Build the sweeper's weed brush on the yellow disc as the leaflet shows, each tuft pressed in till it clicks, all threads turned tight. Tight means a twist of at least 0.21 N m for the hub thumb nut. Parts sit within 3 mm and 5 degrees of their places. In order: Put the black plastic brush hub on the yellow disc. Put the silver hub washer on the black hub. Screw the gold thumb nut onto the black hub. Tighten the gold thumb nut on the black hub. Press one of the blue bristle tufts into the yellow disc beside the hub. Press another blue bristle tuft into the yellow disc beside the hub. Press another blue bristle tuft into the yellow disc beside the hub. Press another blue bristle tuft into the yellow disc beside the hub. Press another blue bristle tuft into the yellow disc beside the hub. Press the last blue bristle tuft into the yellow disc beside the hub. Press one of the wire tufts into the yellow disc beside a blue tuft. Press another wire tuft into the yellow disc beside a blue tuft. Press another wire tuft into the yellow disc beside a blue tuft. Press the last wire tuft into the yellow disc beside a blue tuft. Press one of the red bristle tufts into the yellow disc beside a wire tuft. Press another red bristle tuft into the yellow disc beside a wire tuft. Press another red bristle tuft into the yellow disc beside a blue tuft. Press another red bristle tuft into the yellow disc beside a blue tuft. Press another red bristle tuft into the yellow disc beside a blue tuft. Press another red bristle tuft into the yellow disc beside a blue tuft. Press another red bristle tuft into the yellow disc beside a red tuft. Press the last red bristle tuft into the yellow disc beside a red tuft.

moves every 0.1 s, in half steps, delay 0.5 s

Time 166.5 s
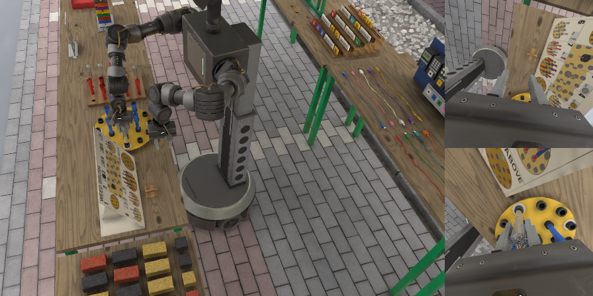C549 R391849573500600500400500499026e388751628 L449808514500600500403500475042e496714484

R497518499
R498518501
R500520500
R503520501
hold
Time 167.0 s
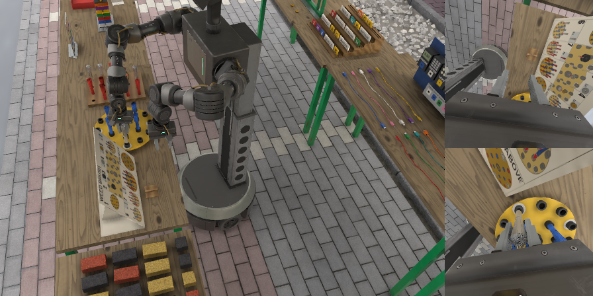C549 R391849573500600500400500499026e388751628 L449808514500600500403500475042e496714484

R500504500
hold
hold
hold
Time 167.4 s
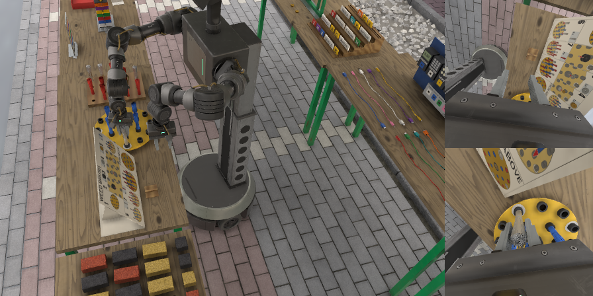C549 R391854573500600500400500499026e389755627 L449808514500600500403500475042e496714484

R500512500
R500524500
R500530500
R501530502
R498534501
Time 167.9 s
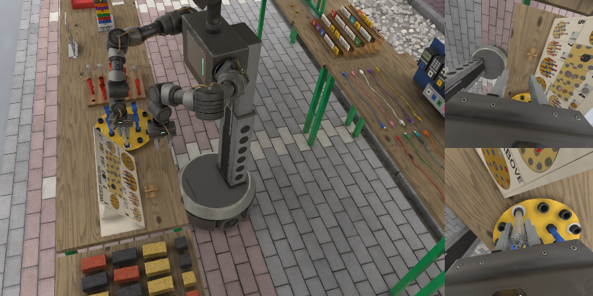C549 R391855573500600500400500499026e389756627 L449808514500600500403500475042e496714484

hold
R498522501
R498510501
R498500501
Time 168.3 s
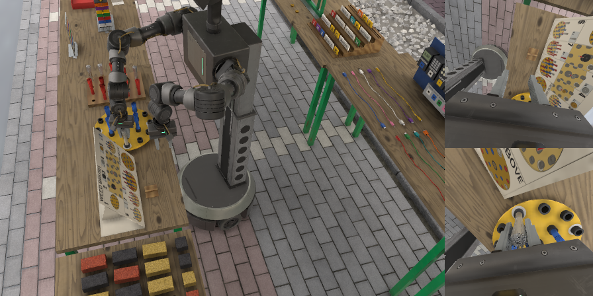C549 R391857573499600499400499499026e389758626 L450807515500600500403500475042e496714484

R498494501
R498492501
hold
hold
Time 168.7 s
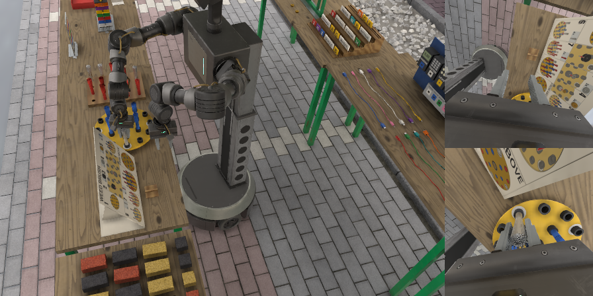C549 R391857573500600499400500499026e389758627 L449808514500600500403500475042e496715484

R498494501502500499516
hold
hold
hold
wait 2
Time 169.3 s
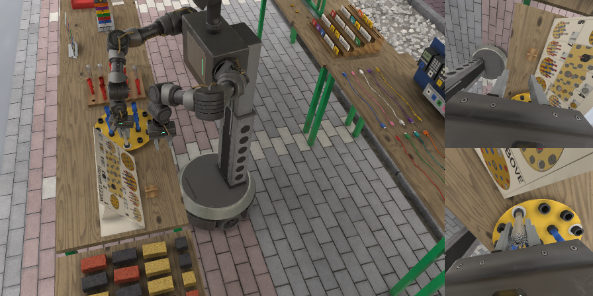C549 R391857573500600500400500499026e389757627 L449808514500600500403500475042e497714484

hold
hold
hold
hold
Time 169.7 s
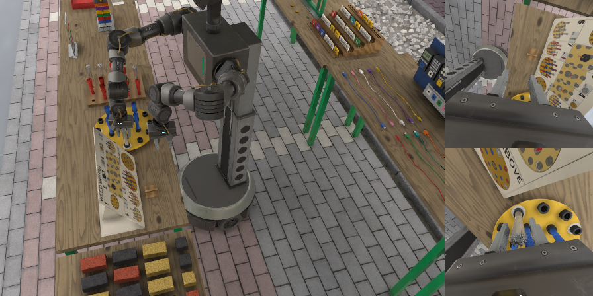C549 R391856573500600500400500499042e389757627 L449808514500600500403500475042e496714484

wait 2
R501460502
R501418502
R498386508
R500390523e486418534
R496418559e471432560
R492454594e456456588
R491486618e449482604
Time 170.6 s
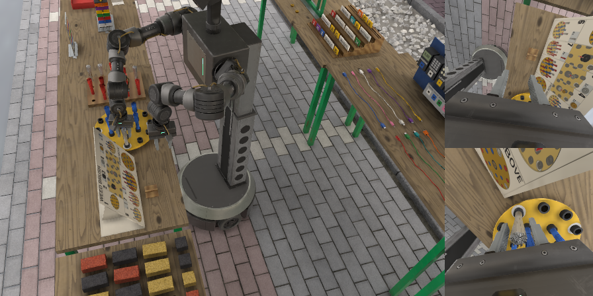C549 R391854573500600500400500499042e389756627 L449808514500600500403500475042e496714484

R490502624e452492609
R491508626e460498610
R492508625e467498610
R494508624
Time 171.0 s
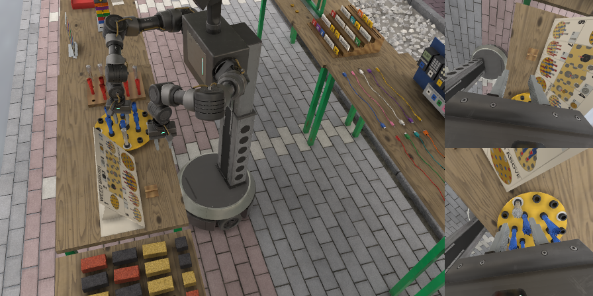C549 R391833580500600500400500499042e383739639 L449808514500600500403500475042e496714484

R491508623
R490508624
R490508624
R491508623e502502621
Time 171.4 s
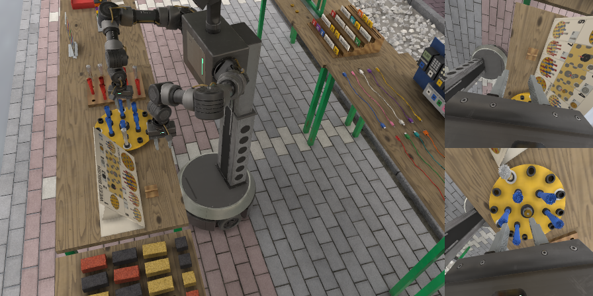C549 R389832604500600500400500499042e375738661 L449808514500600500403500475042e496715484

R491508623e510504623
R493508622e518506628
R493508622e527512631
R492508625e538514634
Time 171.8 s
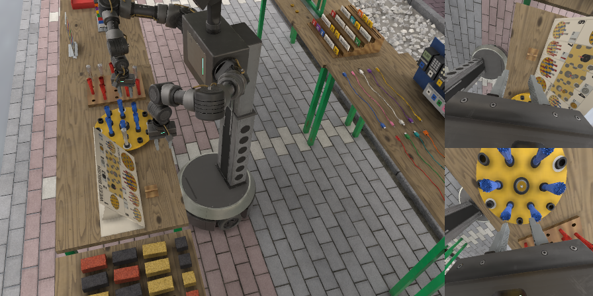C549 R387834629500600500400500499042e372739685 L449808514500600500403500475042e497715484

R490508624e549518632
R491508623e559520630
R491508623e570524628
R493506622e579526620
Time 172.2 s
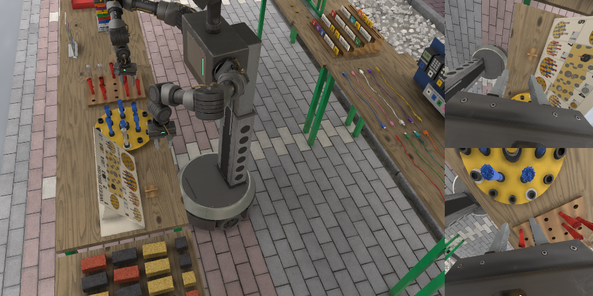C549 R386836653500600500400500499042e376741710 L449808514500600500403500475042e496714484

R491508623e587530613
R492518620
R491528611
R495542583
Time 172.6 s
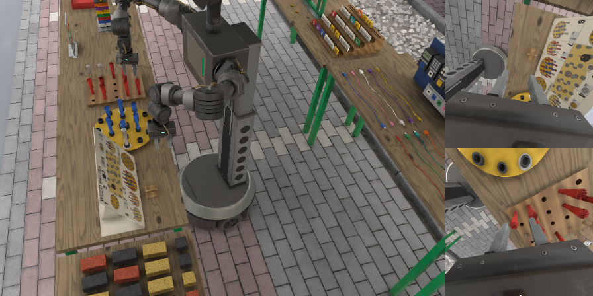C549 R385837677500600500400500499042e387745736 L449808514500600500403500475042e497715484

R497550549
R497542518
R498526504
R499510498
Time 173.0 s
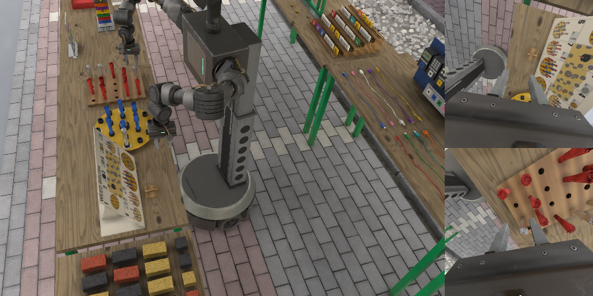C549 R383840701500600500400500499042e405752756 L449808514500600500403500475042e496714484

R502504499
hold
R500500500
hold
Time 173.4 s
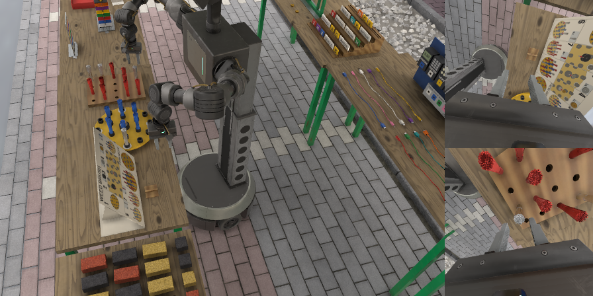C549 R382848710500600500400500499042e408755759 L449808514500600500403500475042e496714484

hold
hold
R501530502
R501558502e490522492 Le500502500
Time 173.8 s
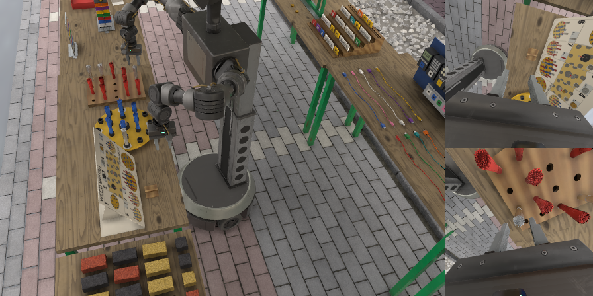C549 R383849710500600500400500499042e408755759 L449808514500600500403500475042e496714484

R501574502
R498566501
R498548501
R500530500
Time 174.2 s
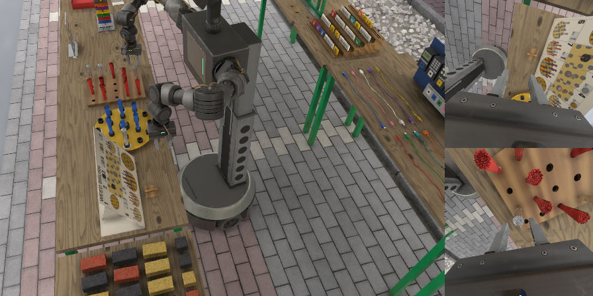C549 R382849710500600500400500499042e408755758 L449808514500600500403500475042e496714484

R502512499
hold
hold
R500500500500500500471
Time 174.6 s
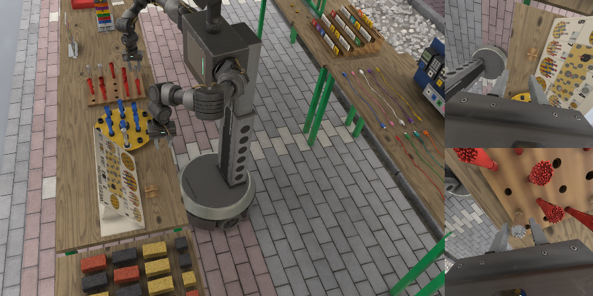C549 R382863711501600501400501499042e404760755 L449808514500600500403500475042e496715484

hold
hold
R500498500
hold
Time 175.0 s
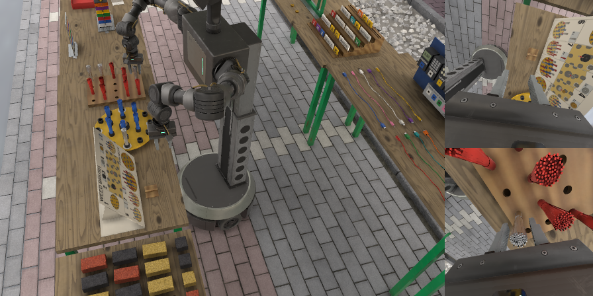C549 R383865711500600500400500499042e404760755 L449808514500600500403500475042e496715484

hold
hold
hold
hold
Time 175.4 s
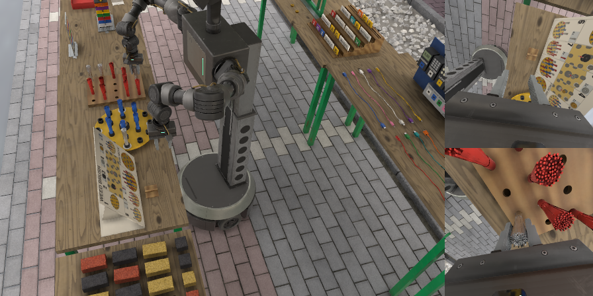C549 R383865711500600500400500499026e404760755 L449808514500600500403500475042e496715484

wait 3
R501460497
R501420494
R506394482
R514392470500500500500
R518398449
R523408431
R529426414e441452443
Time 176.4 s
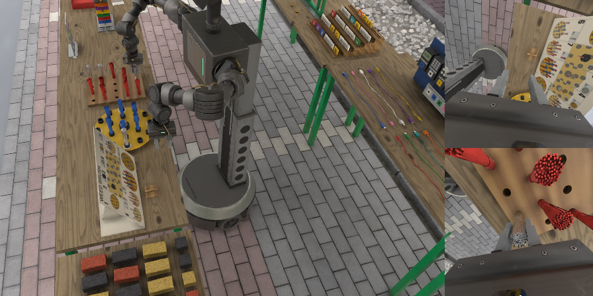C549 R382861710500600500400500499026e406759757 L449808514500600500403500475042e496715484

R534442403e428434422
R539456396e422428405
R539468396e425428391
R534480411e440440399
